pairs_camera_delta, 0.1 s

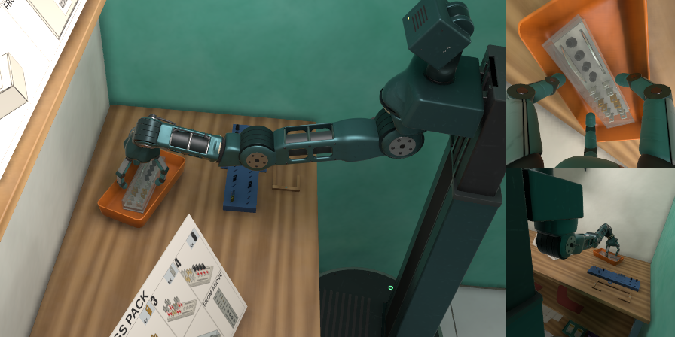R -309 18 1732, -18 68 72, 27 73 -62, 88, tips 0 -52 152, 45 26 152, -45 26 152. Base. Camera 1292, 6 -71 -70

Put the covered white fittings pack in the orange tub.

position x=+1 y=-11 z=-11 thumb thumb_x=+0 thumb_y=+0 thumb_z=+0 index index_x=+0 index_y=+0 index_z=+0 middle middle_x=+0 middle_y=+0 middle_z=+0 | base forward=+0 left=+0 turn_left=+0.0
